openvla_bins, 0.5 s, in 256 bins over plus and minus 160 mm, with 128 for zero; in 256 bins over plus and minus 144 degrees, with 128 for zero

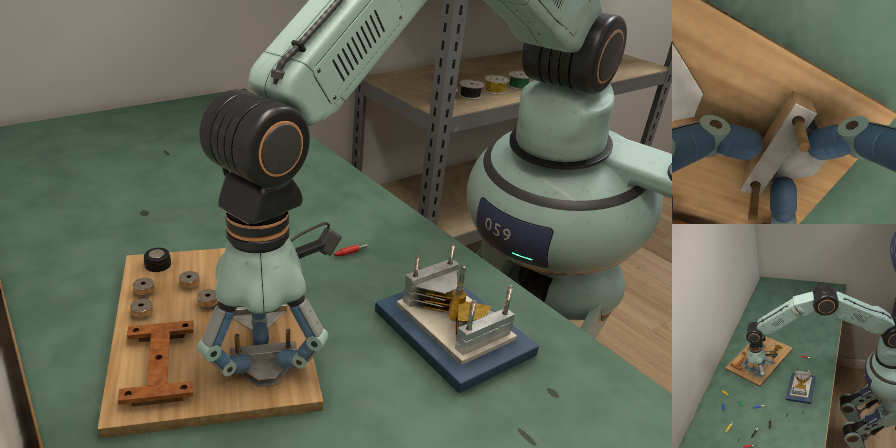R -78 145 667, -3 88 47, 18 47 -87, 33, tips 0 -24 133, 21 12 132, -21 12 133. Base. Camera 497, 3 -86 -52

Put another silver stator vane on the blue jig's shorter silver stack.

128 129 128 128 128 128 41 128 132 127 125 126 128 132 126 128 128 128 128
